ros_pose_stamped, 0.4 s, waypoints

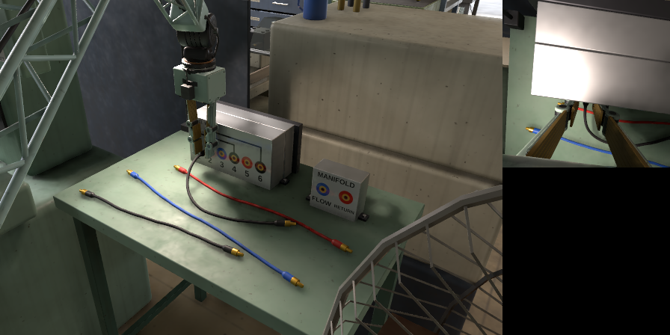R 898 368 84, 0 0 -100, 0 -100 0, 34. Base. Camera 55 -376 675, 71 48 -51, 57 -82 1
pose: {position: {x: 0.8977, y: 0.3681, z: 0.0841}, orientation: {x: -1.000, y: -0.001, z: 0.000, w: 0.001}}
gripper: {position: 0.0344}
base: {forward: 0.0000, left: 0.0000, turn_left: 0.000}

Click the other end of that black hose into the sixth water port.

pose: {position: {x: 0.8899, y: 0.3660, z: 0.1034}, orientation: {x: -1.000, y: 0.001, z: 0.000, w: 0.001}}
base: {forward: 0.0002, left: 0.0000, turn_left: 0.000}
